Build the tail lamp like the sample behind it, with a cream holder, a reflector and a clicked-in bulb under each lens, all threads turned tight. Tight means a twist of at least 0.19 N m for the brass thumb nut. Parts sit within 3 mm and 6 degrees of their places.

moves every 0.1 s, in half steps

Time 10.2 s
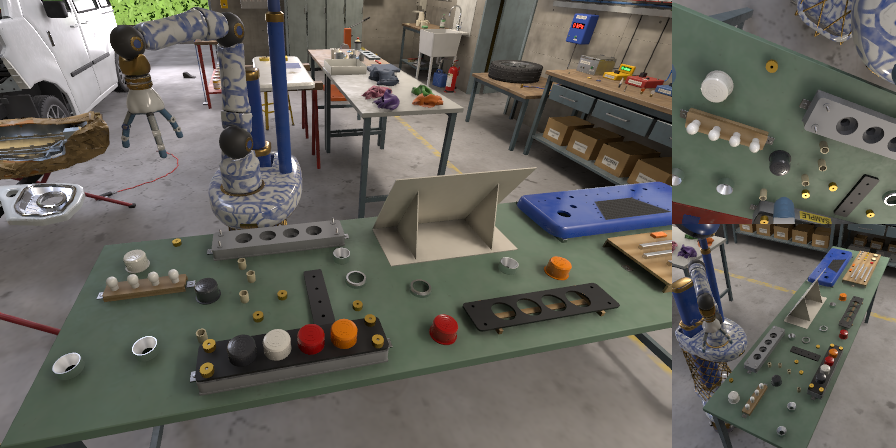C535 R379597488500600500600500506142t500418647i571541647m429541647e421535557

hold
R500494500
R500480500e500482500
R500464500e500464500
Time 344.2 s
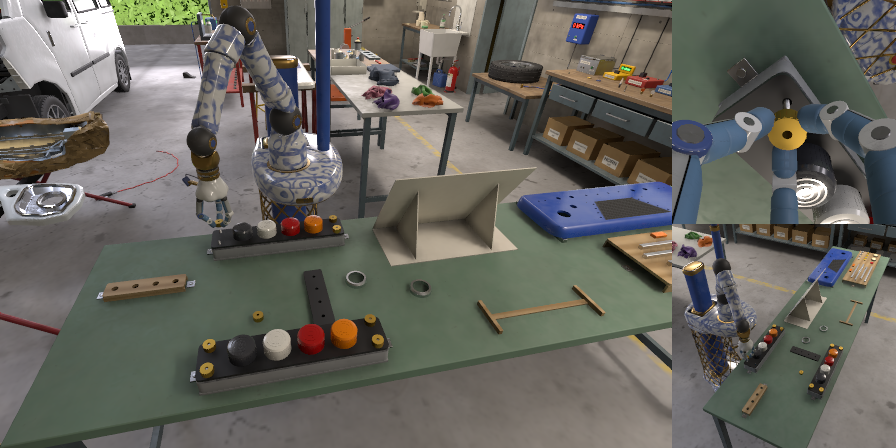C535 R416654474501600500581500558018t500485647i517509646m485509646e437529523

R496522501
R500514500
hold
hold
hold
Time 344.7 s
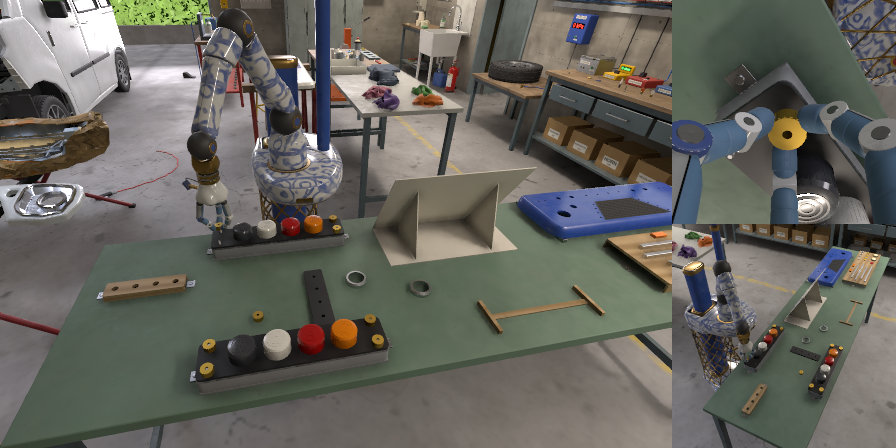C535 R416656474500600500581500558018t500485647i517509646m485509646e435530521

R499504501
R497508503
R497510503
R499512501
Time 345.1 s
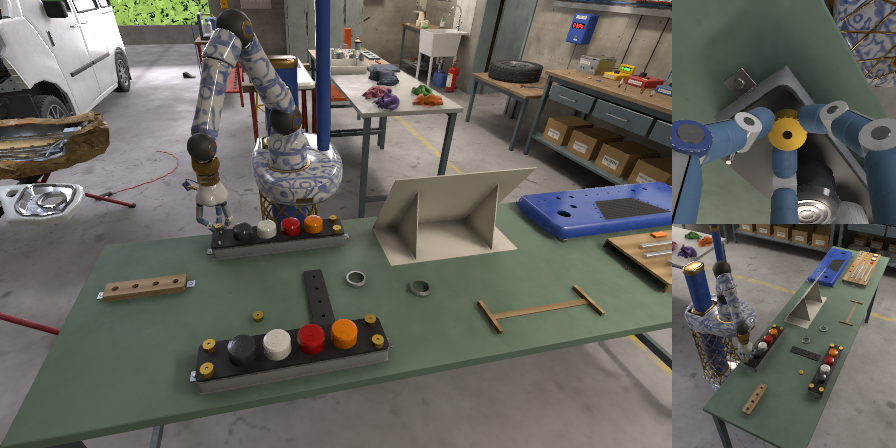C535 R415657474500600500581500558018t500485647i517509646m485509646e435530520

R500500500
Rt501508496i487493494m508496497
hold
hold
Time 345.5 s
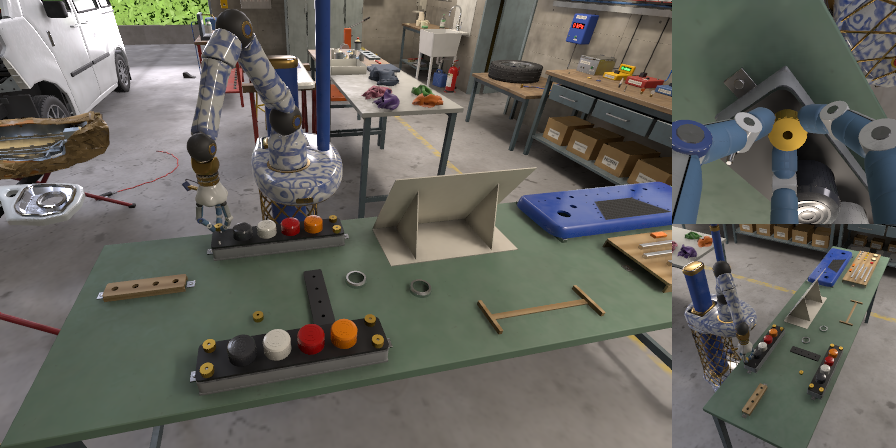C535 R415657474500600500581500558018t500485646i517509646m485509646e435530521

hold
hold
R503488500
R507476499
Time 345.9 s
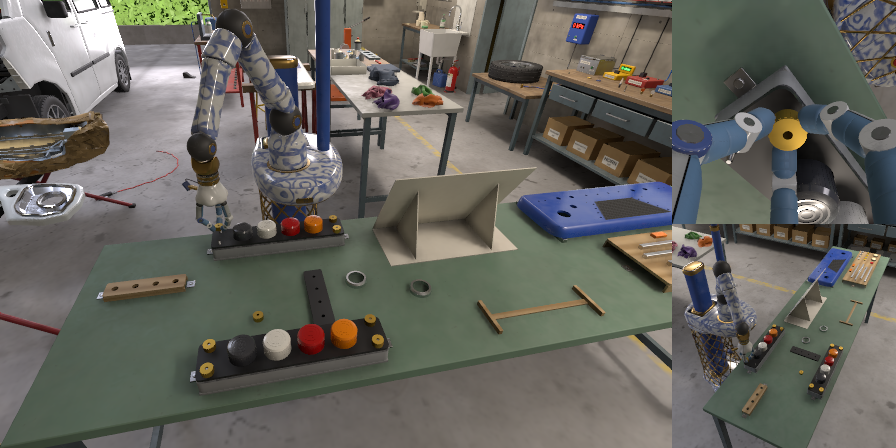C535 R415656474500600500581500558018t500485646i516510646m485509646e435530521

R516472493
R524476487
R527480487
R524484487
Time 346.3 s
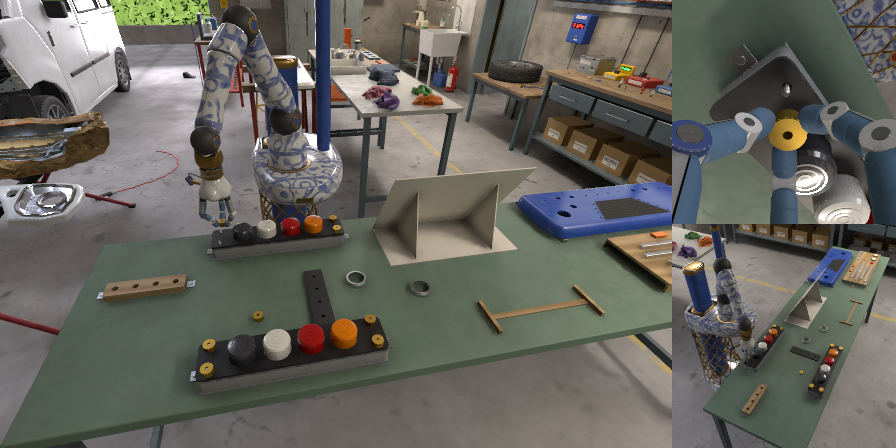C535 R420651472500600500581500558018t500485646i516510646m485509646e439528523

R516490493
hold
hold
hold
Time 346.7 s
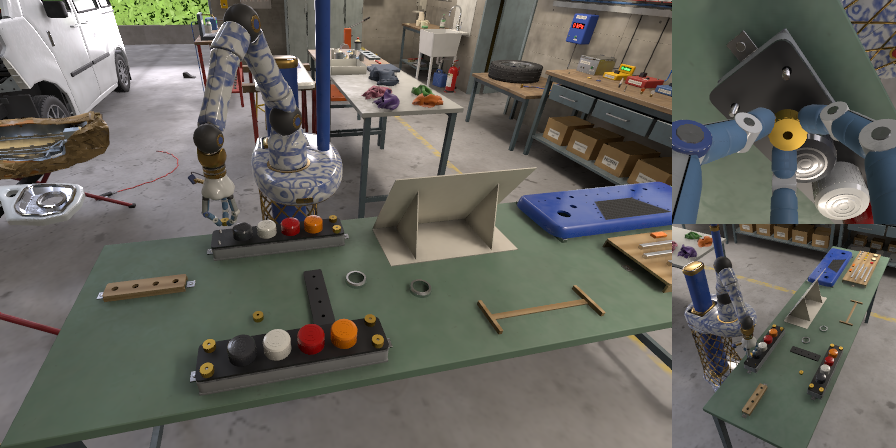C535 R422650471500600500581500558018t500485646i516510646m485509646e440527523

R486504506501498504500
R472508511503498509500
R472512511503500509500
R479518510504500507500
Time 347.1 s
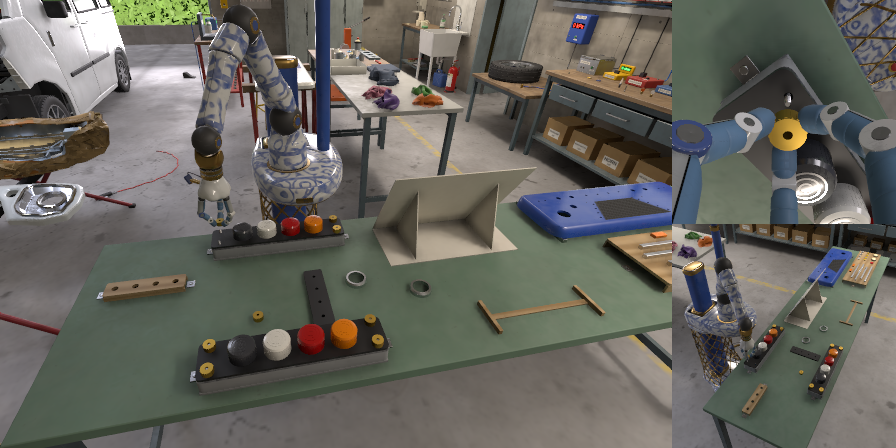C535 R417652473496600502581502559018t500485646i516510646m485509646e439528522

R489522506
R496522501
R499514501
hold
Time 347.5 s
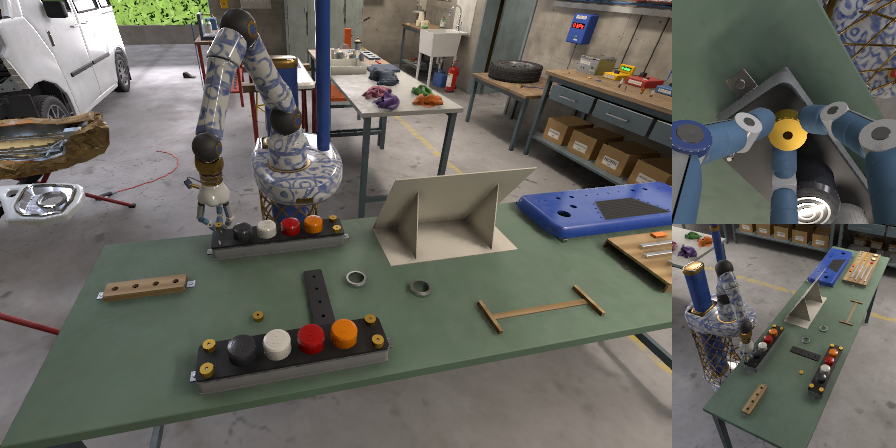C535 R416656474494600503581503559018t500485646i516510646m485509646e438530520

hold
hold
R499504501
R497508500
R497510500
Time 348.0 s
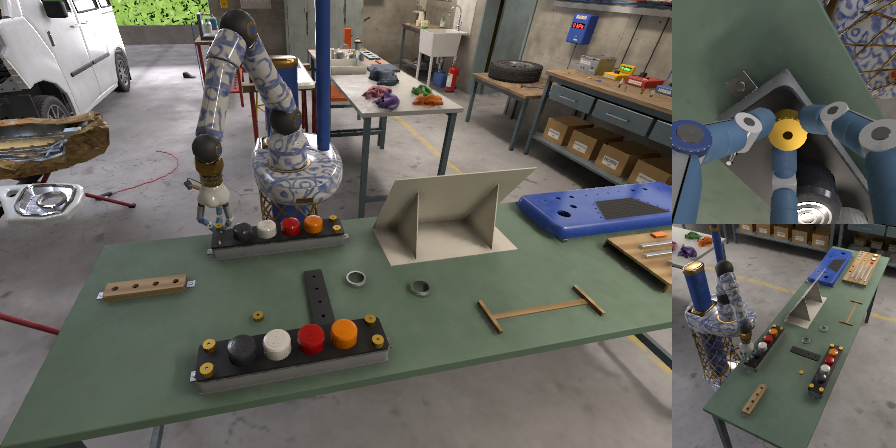C535 R415657474494600503581503559018t500485646i516510646m485509646e438530519

R499512501
R500500500
hold
R500500500
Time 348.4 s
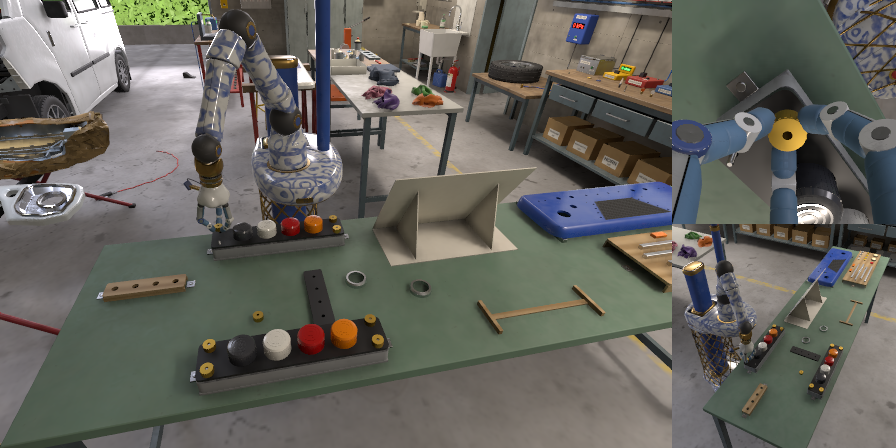C535 R415657474494600503581503559018t500485646i516510646m485509646e437530519

hold
hold
hold
R503488500
R507476499
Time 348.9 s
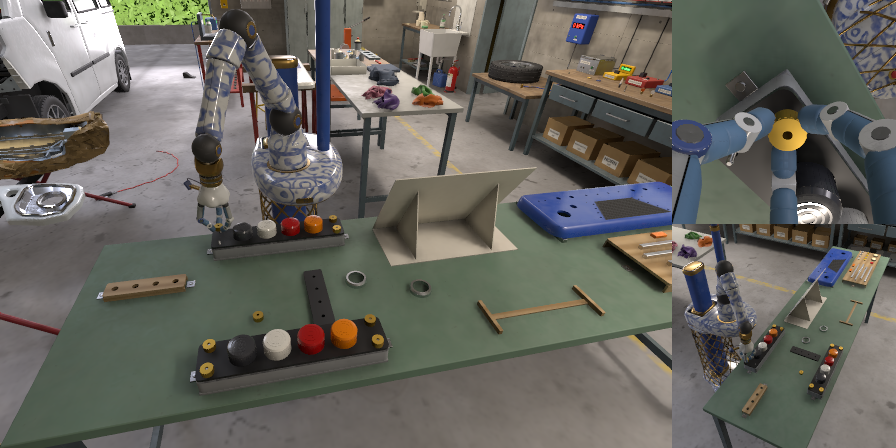C535 R415656474494600503581503559018t500485646i516510646m485509646e438530519

R517474494
R526478489
R528482486
R526484486
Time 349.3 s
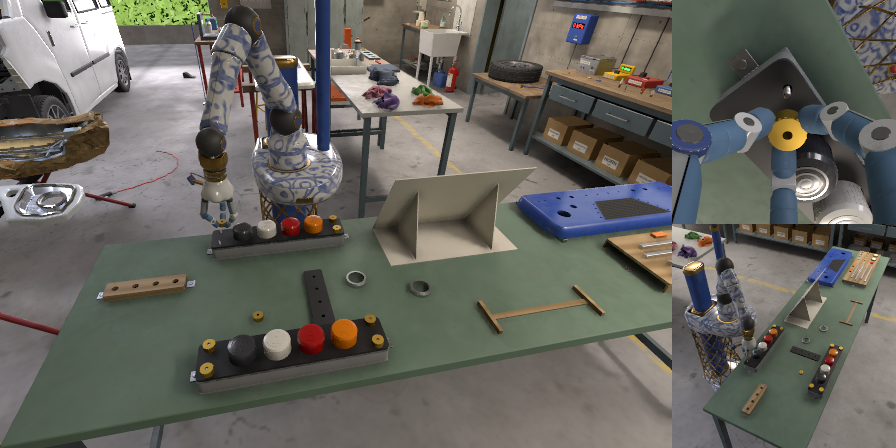C535 R420652472494600503581503559018t500485646i516510646m485509646e441528521

R516490493
hold
R500500500t501507497m509497496
hold
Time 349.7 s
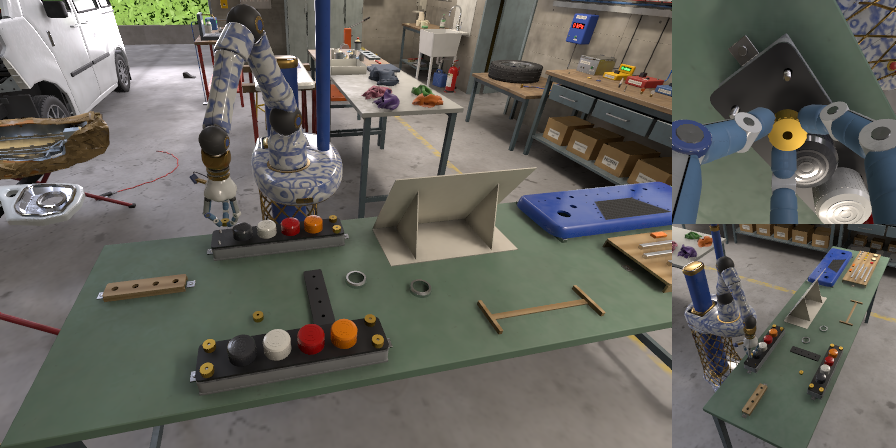C535 R422651471494600503581503559018t500485646i516510646m485509646e442528522

R499500501
R486502506
R473506513
R469512514
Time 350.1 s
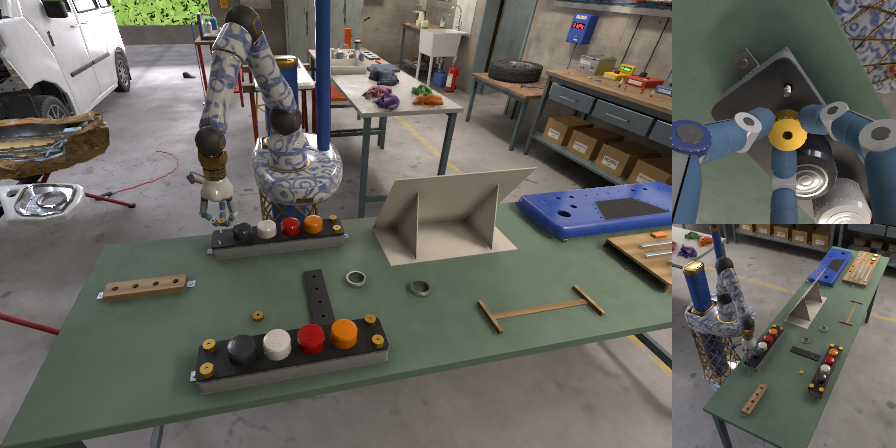C535 R418652473495600503581503559018t500485646i516510646m485509646e441528522

R474518511
R487522507
R496522501
R500514500
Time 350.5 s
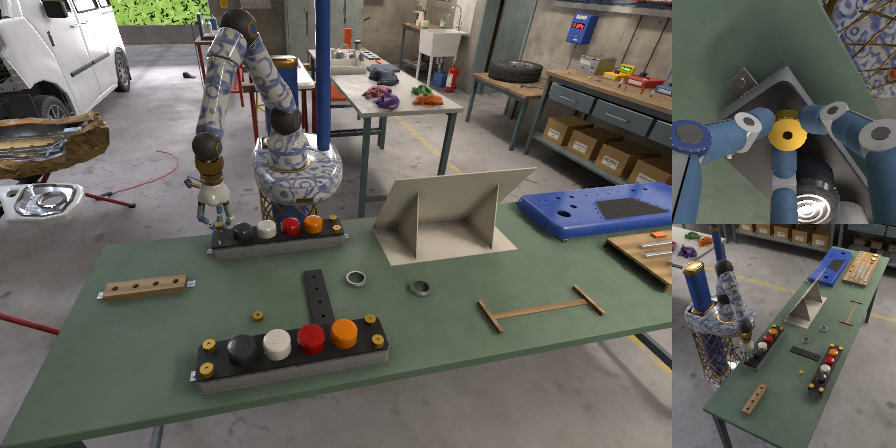C535 R416656474495600503581503559018t500485646i516510646m485509646e438530520

R500504500
hold
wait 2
R499504501
R497508503
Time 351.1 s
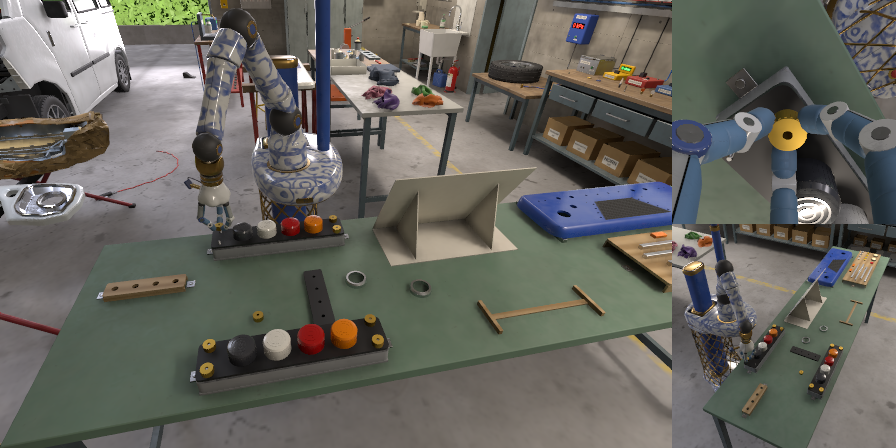C535 R416657474494600503581503559018t500485646i516510646m485509646e438530519

R497510503
R499510501
R500500500
hold
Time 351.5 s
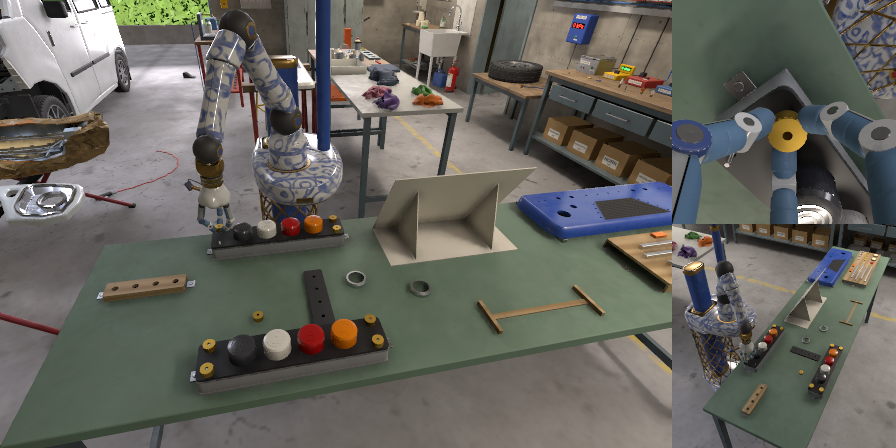C535 R416658474495600503581503559018t500485646i516510646m485509646e437530519

hold
hold
hold
hold
hold
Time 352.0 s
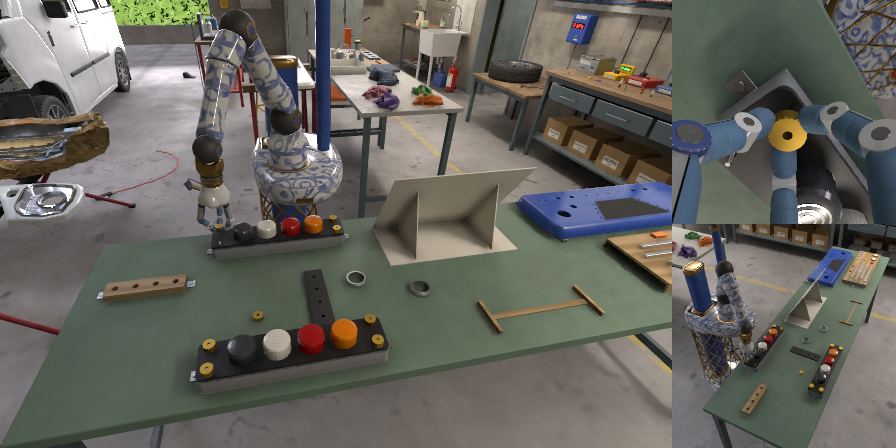C535 R416658474494600503581503559018t500485646i516510646m485509646e437530519

R499502501
R500506500
R500512500
R500514500
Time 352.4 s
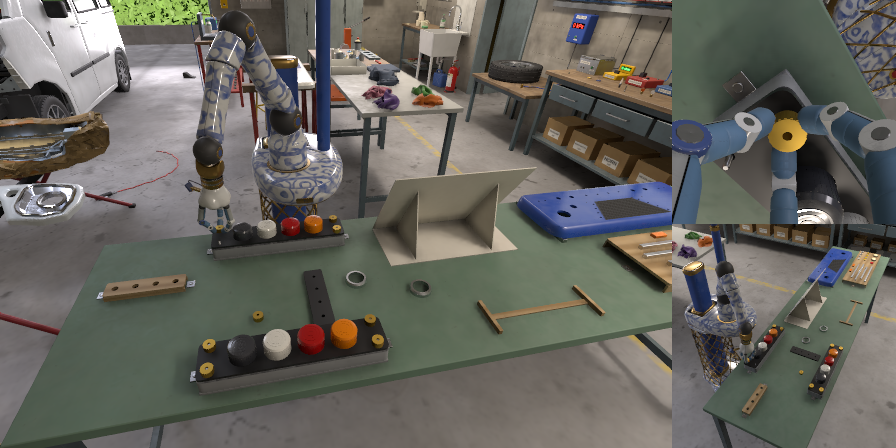C535 R416659474495600503581503559018t500485646i516510646m484509646e437531518

R500510500t501507497i486490492m509498496
R500498500t501507497i489491493m510498496
R499498501
hold
R499500501
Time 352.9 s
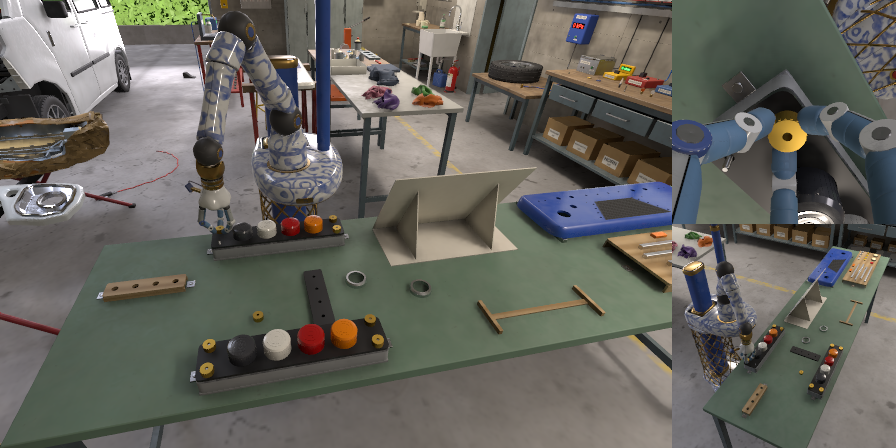C535 R416659474494600503581503559018t500485646i516510646m484509646e437531518

hold
hold
R499500504496546501500
R499500504494592503500t501509496i485490492m512496495
R500500506494610503500t501509496i485490491m513495494
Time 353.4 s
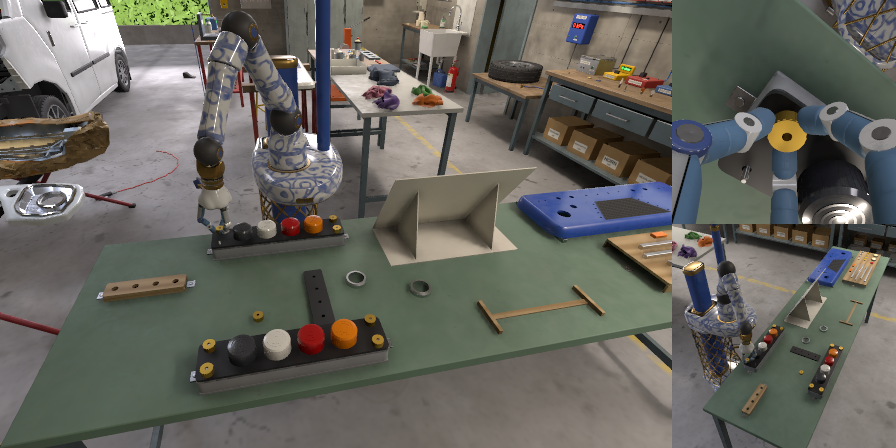C535 R416659474494600503598505521018t500485646i516509646m485509646e439531517

R501500507494612503500t501510496i486490492
R503500509493612504500t501510496i486491493
R504500507494612503500t501510496
R504500507493612501500t501510496
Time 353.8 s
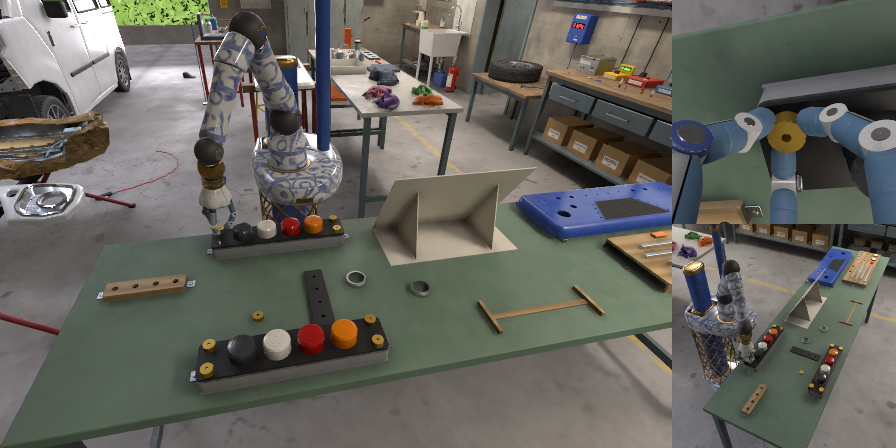C535 R416659475494600503582506444018t500485647i515510645m484509646e445531514

R506500506493612501500
R508500506494614503500
R510500504494614503500
R510500501493612504500t501509496i488489493m515495493e540506483
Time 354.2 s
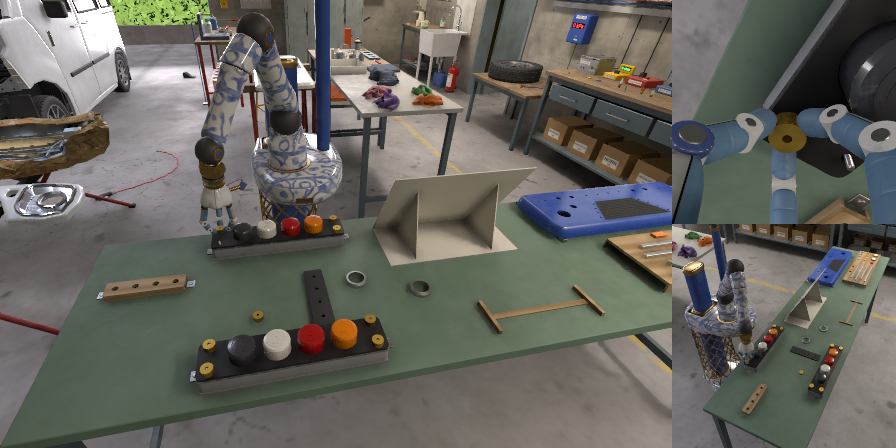C535 R416659475494600503515504401018t500486646i514510646m483510647e450531512

R510500501493612504500e541508482
R510500499493612501500e538508485
R509500497493612501500t501508496i487489493m516493492
R506498497493612501500t501507496i488493494m516489491
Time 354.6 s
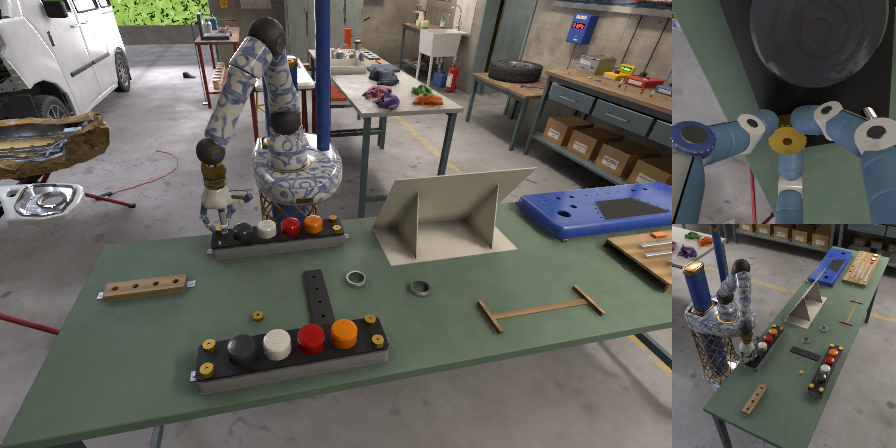C535 R417660475495600503438499421017t500487646i514505645m485516647e458533508

R507498496491612503500t501507496i488497494m514486491
R507498496493612504500
R504498496494612503500t501507496i488498494m513484491
R504498496493612501500t501506497
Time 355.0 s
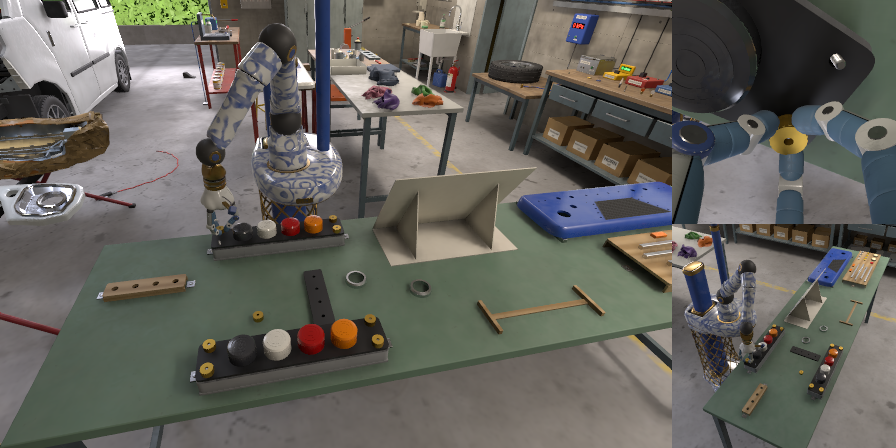C535 R417660474495600503401495491017t500488645i515507645m485515647e465537505

R504498496491612503500t501506497i487498494m513483491
R503498497491612503500i487499495m513483491
R503498497493612501500t501506497i486499494e544528479
R503498497493612501500t501506497m512482490
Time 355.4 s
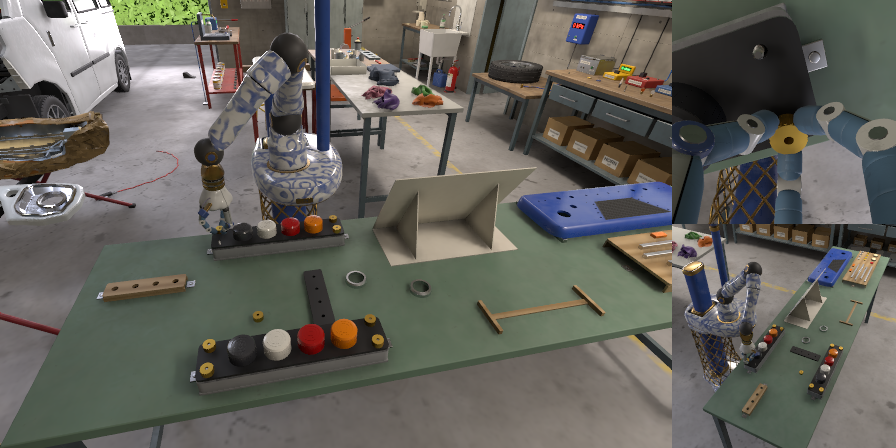C535 R417660473495600503425494566017t500487645i515508646m484514647e473541500

R503498497493612504500
R501498499493612504500i485500494m512482491
R503496500493606501500t501505498i490498496m511490494
R506490503496568501500t500502499i496500498m504496498
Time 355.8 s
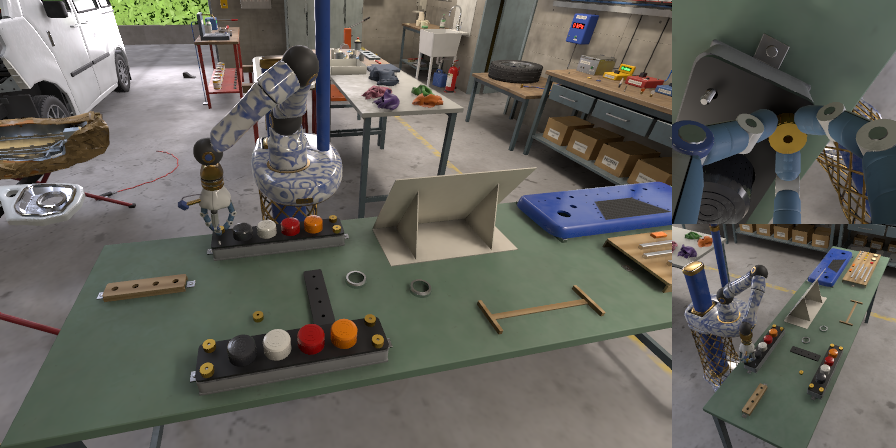C535 R416660474495600503492497600018t500486646i516507646m484513647e480548496

R508486506499518499500t500500499i500500499m500501500
R507488507499460493500t500500499i500501499m498502500
R503494506499414487500t500500499i499501499m497503500
R497498503496392484500t500500499i499501499m497502500
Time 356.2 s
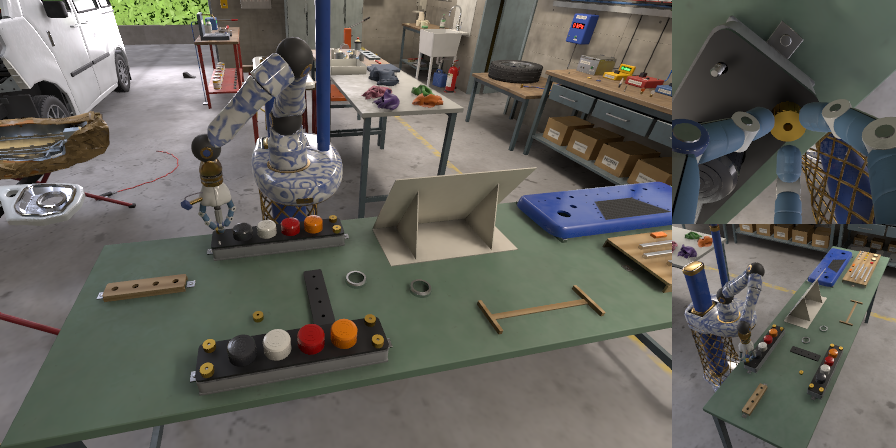C535 R417658475500600501456499590024t500484646i518510646m483514646e476543499

R497498500493388484500t500498499i501501499m497502500e432470516
R499498501494388491500m499500500
R500500500494388497500t500499500
R501500499494390500500t500497500m501499500
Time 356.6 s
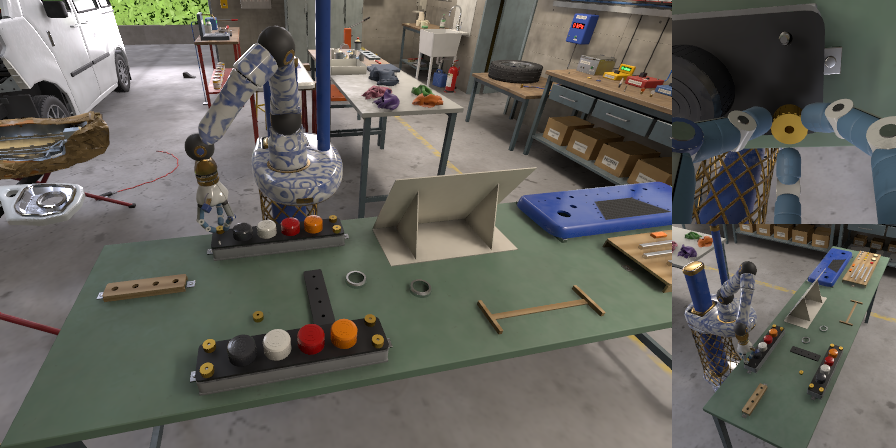C535 R417658475506600499404506529027t500482645i519511645m481515646e464538503

R499500499493390501500t500497501i500500501m500498500
R500498500493390501500t500497501m500497500
R500498500494388503500t500498501m499497500
R500500500496388501500
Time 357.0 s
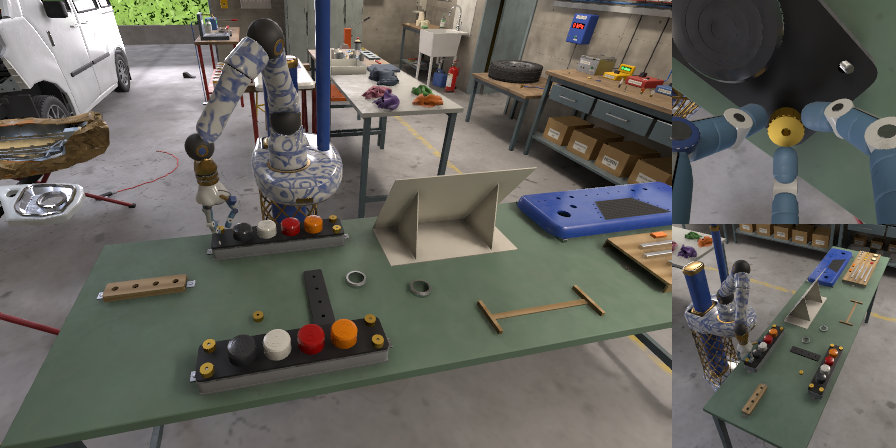C535 R417658474506600499414504450028t500479646i520511646m481512646e457534507

R500500500496388501500
R499500501493390501500
R500500500493390501500t500499500i500501500e477492514
R500500500496390501500
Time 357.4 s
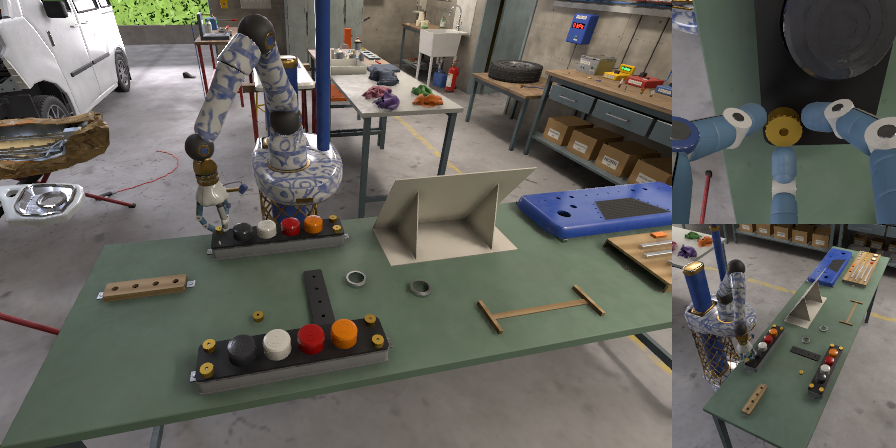C535 R417658474506600499477500403028t500478646i519511646m480511646e451532511

R501500499496390501500
R499500501494390500500
R499500501493390501500
R500500500494388503500
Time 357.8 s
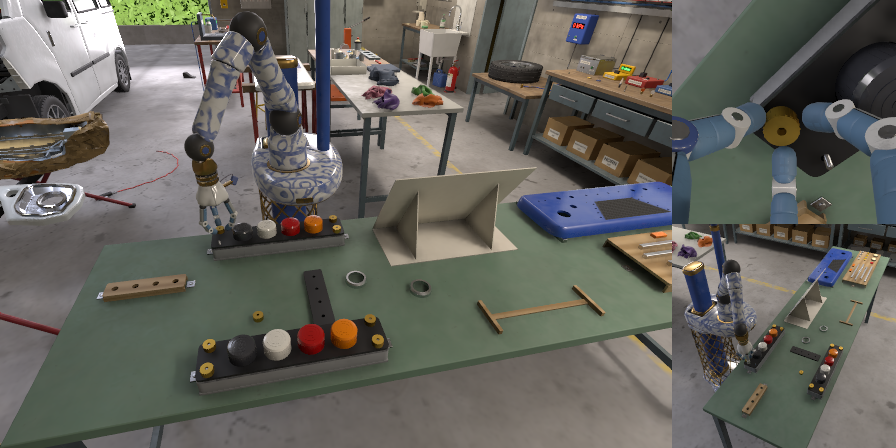C535 R417658474506600499555496417029t500477646i519512646m480511646e445531514

R500498500494388503500
R500498500496390501500
R500500500494390500500
R500500500493390501500
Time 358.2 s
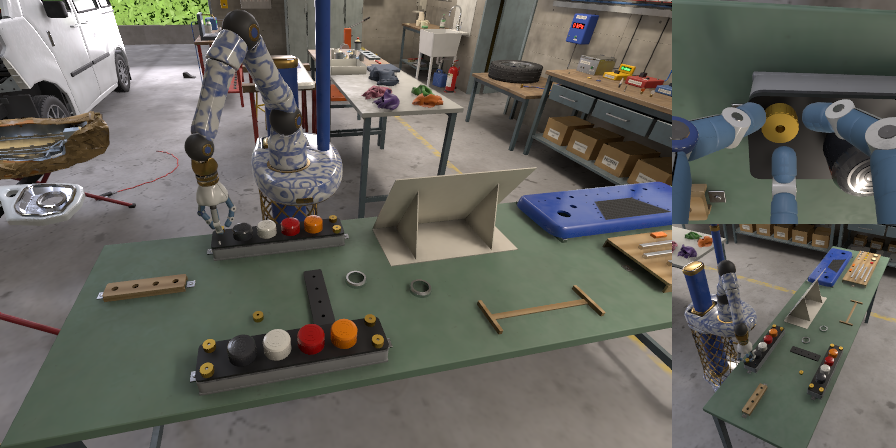C535 R417658474506600499598494483029t500477646i519512646m480511646e440531517

R499500501493388501500
R501500501496390501500
R500502500496390501500e482502510
R500504500493390501500e467504515
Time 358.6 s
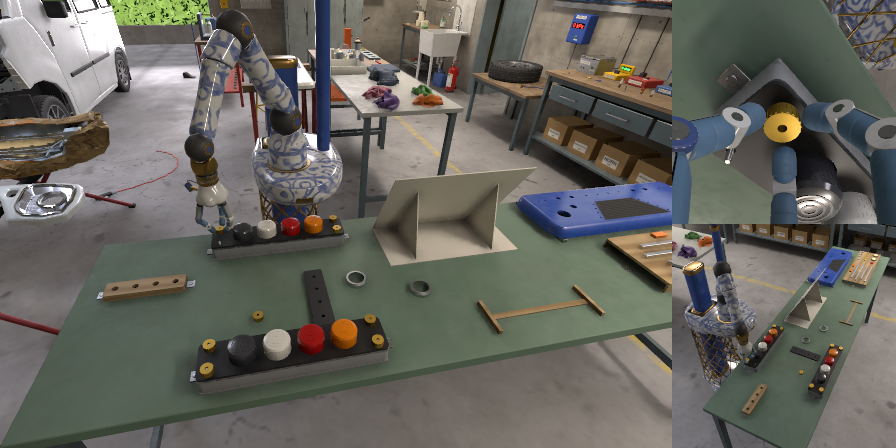C535 R417658474506600499580496560029t500477646i519512646m480511646e435531520

R501508501493396501500t500502500i498499500m502499500e448508524
R499506501496434501500t500504500i496497500m504498500e453510521
R500506500t500504500
R503502500500496500500t500499500i496497500m504498500
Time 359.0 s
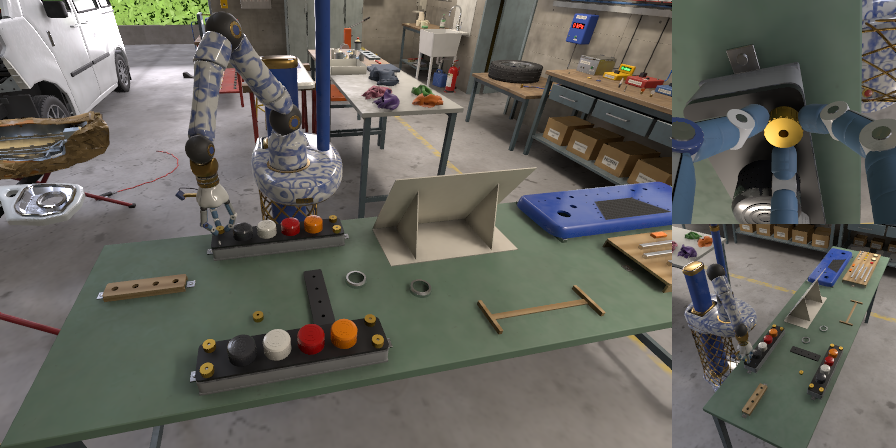C535 R417659474506600498550499587023t500480647i517509647m484510646e427532524

Ri500501500m504498500
R500500500i500501500m504498500
Rm504497500
Rt500504499i494497498m504498498
Rt500507498i490494496m507496496
Rt500505498i492496496m505497496
Rt500505498i491495496m507496496
Rt500506497i490495495m508495495
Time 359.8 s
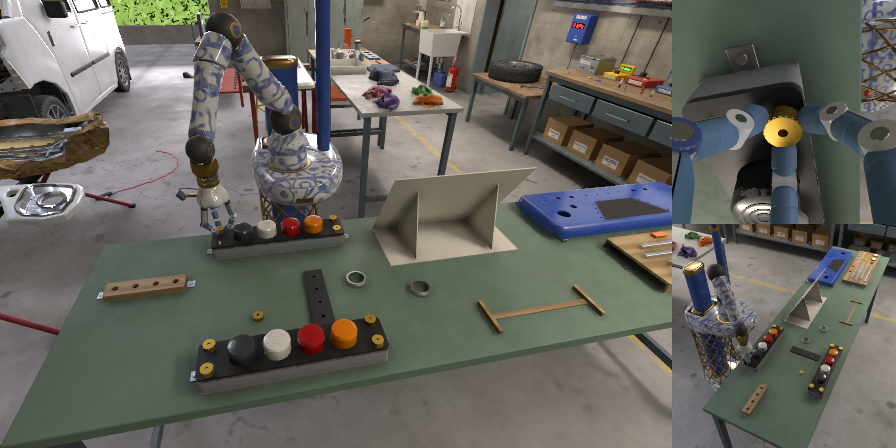C535 R417659474506600498550499587019t500480646i516509647m487508646e427532524

Ri490494495m509495495
hold
R500500500500508500500
R500500500501546499500e497500500
R500498500504588499500
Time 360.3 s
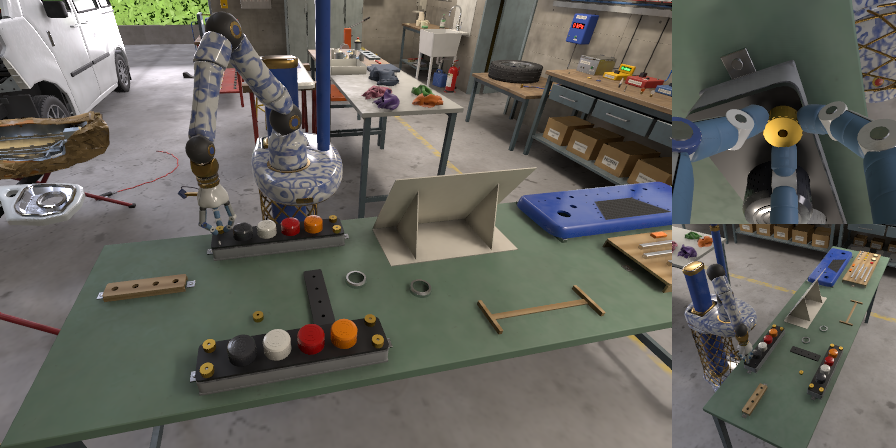C535 R417659474506600498568497573019t500480646i516509646m487508646e427532523

R500498500506608497500t500507498i489495495
R500498500507612499500t500508497i488494494m511494494
R499498501507614499500t500509496i486493493m512494493
R500498503507612499500t500510496m513493493
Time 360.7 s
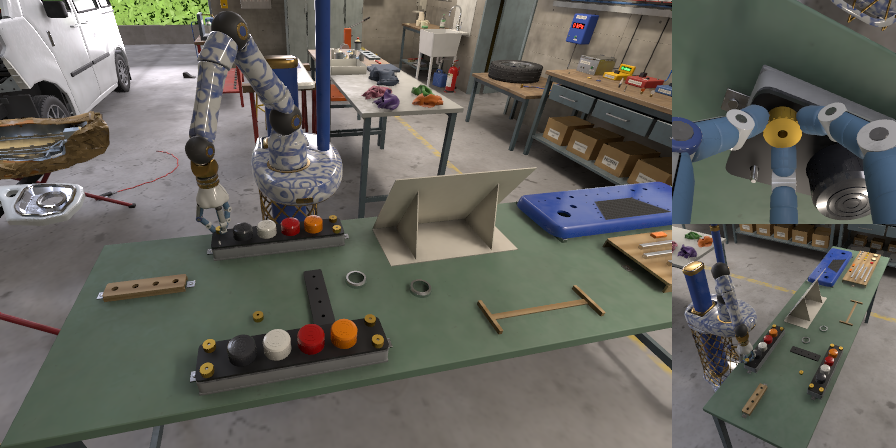C535 R417659474506600499600494500019t500480646i515509646m487508646e432531520

R500498503506612497500t500509496
R501498501506614497500
R503498503507612499500
R503498503507612499500
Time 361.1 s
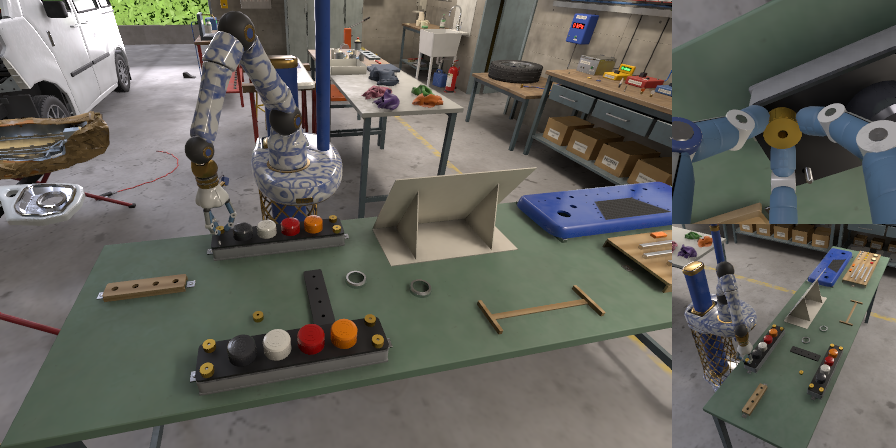C535 R416659474505600499568495427019t500480646i515509646m486507646e437531517

R503498503506612497500
R503498503506612497500m513494493
R504498504506612497500
R506498503507612499500
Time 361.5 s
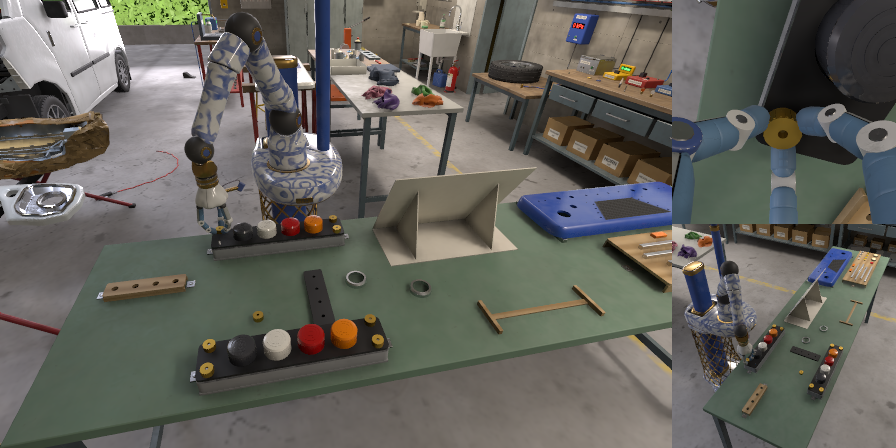C535 R416659474505600498492499400019t500481646i515510646m486508646e442531514

R506498503507612496500
R506498503507612496500
R504498501506612497500
R504498501506612497500
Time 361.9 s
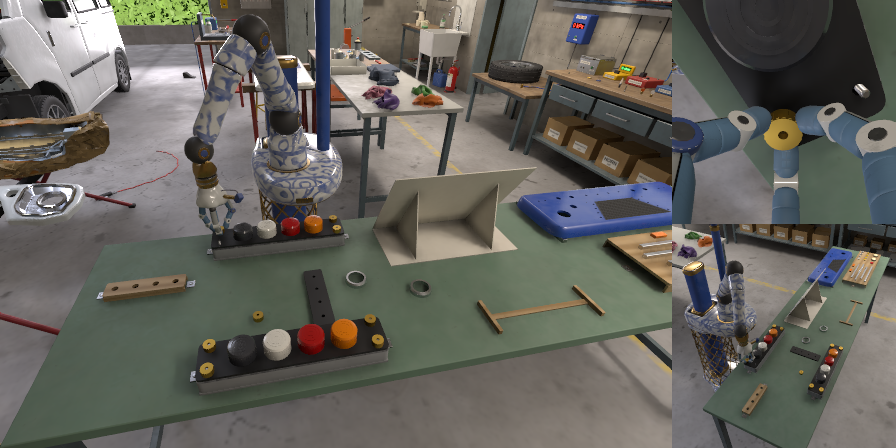C535 R416659474506600499421504438019t500482645i515509646m486510646e448532511

R504498501506612497500
R504498501506612497500t499507497i486494492m512490493
R504498501507612499500
R506498500506614497500
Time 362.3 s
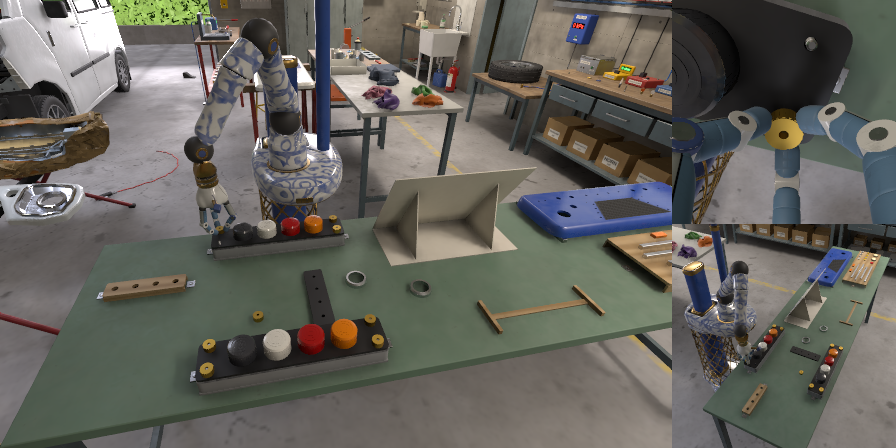C535 R416659474506600499401506516019t500482645i515509646m487511646e454534508

R506498500506612497500t499506497i485494492m513489492e538514479
R506498500506612497500t499506497m512489493
R506498500506612497500t499506497m513488492
R506498500506612497500i485494493m512489493
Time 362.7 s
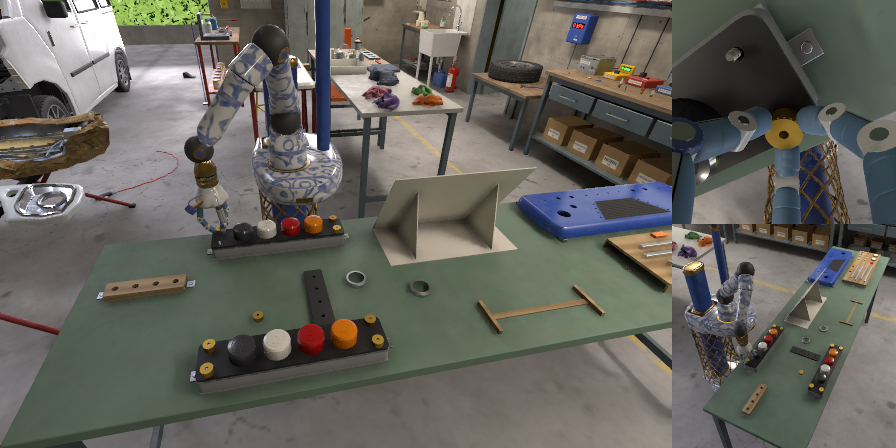C535 R416660475506600498445505584019t500482645i515509646m487510646e461537503

R506498500506612497500t499506497m513488492
R506496500507606499500t499505498i488496494m510491494
R507490499504568499500t500502499i496499498m503497498
R506484497501518499500t500500499i500501500m499500500
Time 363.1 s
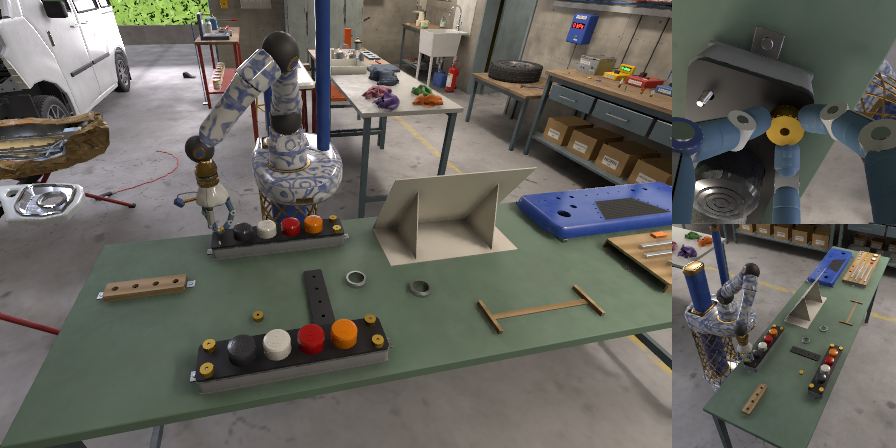C535 R417659474506600498502501600020t500482645i518511647m487510646e467540500

R504486499497458500500t500499500i500500499m498501500
R501494499496412501500t500497500i500499499m497502500
R500500500496390501500t500499500
R500500500496388501500
